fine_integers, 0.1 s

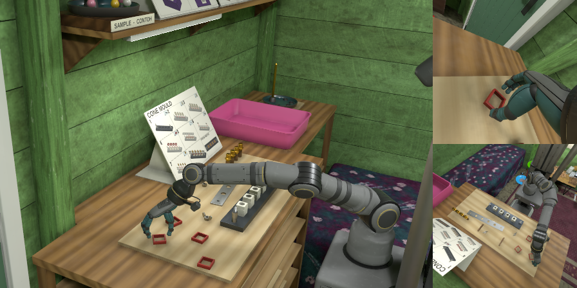R 635 284 39, 0 0 -100, 80 60 0, 47, tips 13 10 105, 18 70 106, 4 69 105. Base. Camera -1 1325 854, 38 -84 -39, -90 -43 5
63493,28367,3911,14058,28079,-24,4684,1263,990,10460,1785,6965,10557,369,6904,10530,0,0,0

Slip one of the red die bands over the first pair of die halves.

63497,28311,2604,14058,28078,-30,4002,1263,1390,10460,1785,6564,10557,369,6404,10530,0,-14,-2
